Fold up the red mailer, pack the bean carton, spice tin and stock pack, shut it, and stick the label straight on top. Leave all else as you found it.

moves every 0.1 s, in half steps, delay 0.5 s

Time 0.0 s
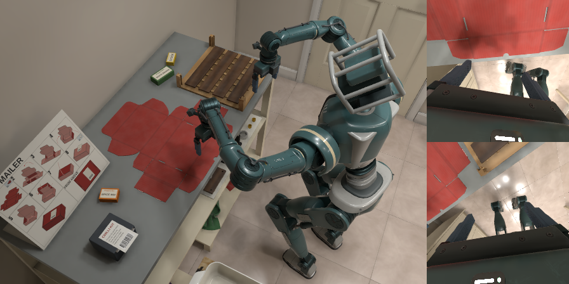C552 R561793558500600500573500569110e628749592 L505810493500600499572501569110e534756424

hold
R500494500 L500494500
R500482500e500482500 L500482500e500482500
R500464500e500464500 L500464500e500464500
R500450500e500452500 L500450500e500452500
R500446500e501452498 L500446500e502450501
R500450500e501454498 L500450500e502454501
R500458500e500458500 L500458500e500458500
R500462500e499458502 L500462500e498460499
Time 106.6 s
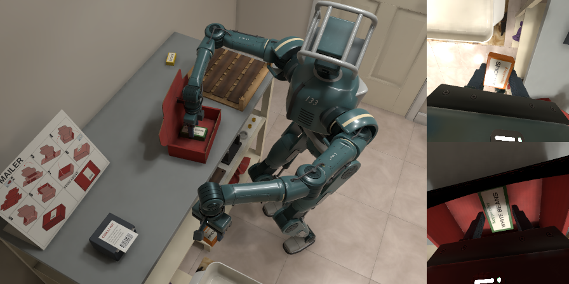C552 R487830531500600500526500597060e511761602 L509787388500600500420500559049e578748411

R528428579501510503500
R516430583503512503500
R504430590503514503500
R490432592504518506500
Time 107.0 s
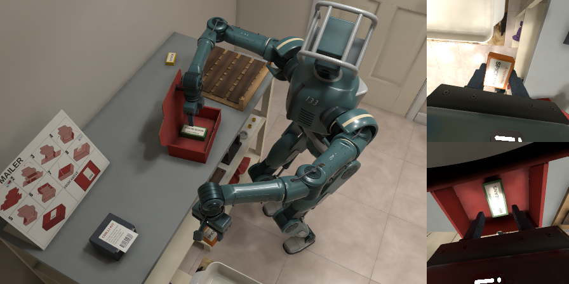C552 R490814535500600500527500596060e515756608 L508787388500600500420500559049e578748411

R480436592504520506503
R470442591504522508500
R463446593506524508500
R454450592506526508500
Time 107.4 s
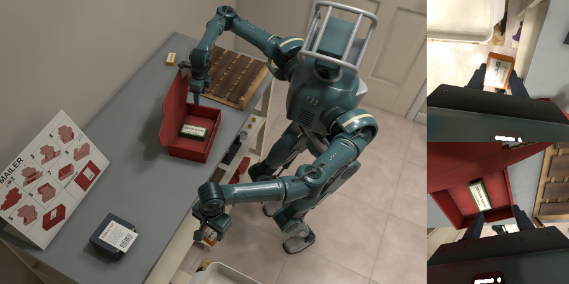C552 R495799551497600501534500594063e525753622 L509787388500600500420500559049e578748411

R447454594508528509500
R442462592508528509500e512494508
R437468593509530509503
R433474594511532510500
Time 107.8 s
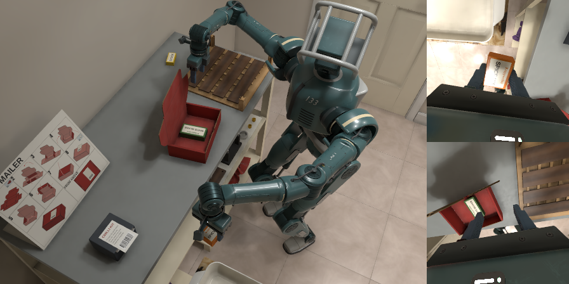C552 R490786570492600504547500588066e532754630 L509787388500600500420500559049e578748411

R430482595511534510504
R430494595511536510500
R432504595513538511500
R435516594516540509500
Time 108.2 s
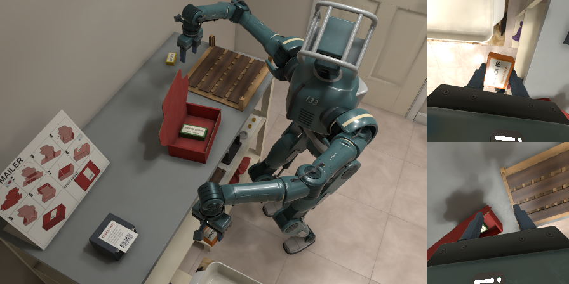C552 R479777589488599510563500577066e535754632 L509787388500600500420500559049e578748411

R437526595516540508500
R444540593516540508500e483494482
R453554590516540508503
R463568585516538508500
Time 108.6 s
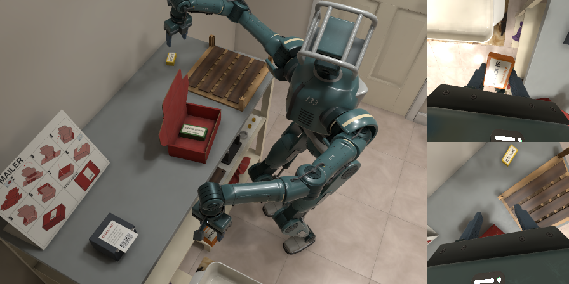C552 R467773606486597519579500562070e533753631 L509787388500600500420500559049e578748411

R474580578515536505500
R485590571514534503500
R496596564514532503500
R505600554512528502500
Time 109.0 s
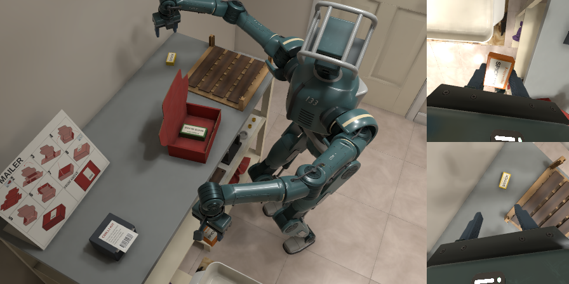C552 R454780628489593534594499534070e529752626 L509787388500600500420500559049e578748411

R513602549510524501503
R520604542508522501500
R522596535508518501500
R516562520504510499500
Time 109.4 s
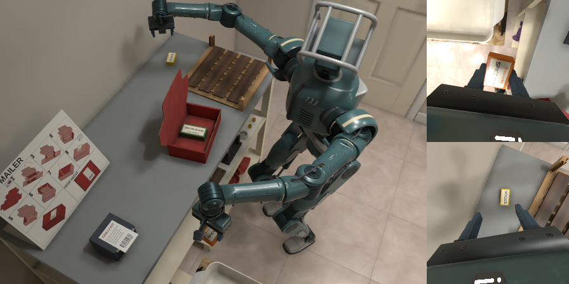C552 R449796643497589545600499509073e525757624 L509787388500600500420500559049e578748411

R506522506
hold
hold
hold
